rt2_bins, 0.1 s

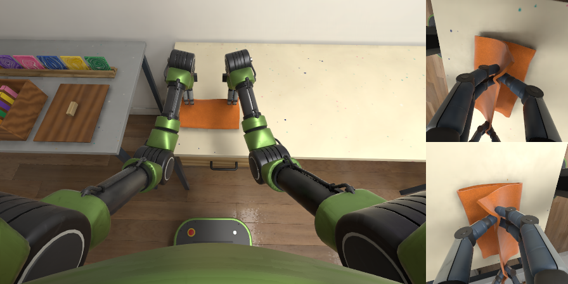R 655 -81 903, -18 1 -98, -98 4 18, 0, tips 0 -5 146, 12 5 147, -12 5 148. L 654 104 904, -18 -1 -98, 98 6 -18, 0, tips 0 9 145, 12 -4 147, -12 -5 147. Base. Head 0 63. Camera 98 0 1603, 45 0 -89, 0 -100 0

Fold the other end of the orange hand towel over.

0 132 128 123 127 131 129 255 128 128 128 128 128 128 128 128 128 132 128 124 129 132 128 254 128 128 128 128 128 128 128 128 128 128 128 128 128 128
